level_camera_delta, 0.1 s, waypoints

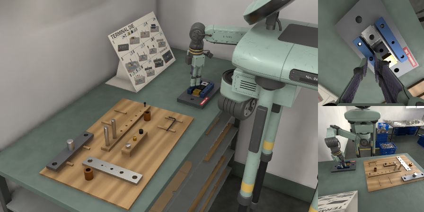R 173 791 1450, 0 100 0, 36 0 -93, 16. Base. Camera 1707, 0 54 84, 100 -1 0

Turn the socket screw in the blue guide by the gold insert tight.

R500500499500466500500 B499500500
